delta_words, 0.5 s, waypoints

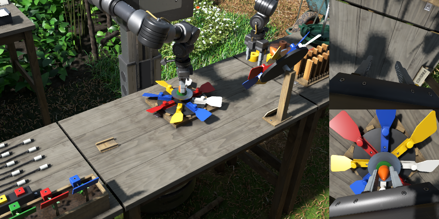R 80 1018 1552, 0 100 -1, -9 1 100, 31. L 439 974 1735, 0 100 -1, 61 -1 -79, 64. Base. Camera 1119, 0 59 81, 100 0 0

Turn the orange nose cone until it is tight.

R up 1 ccw 35 open 15 L right 0 B500500500
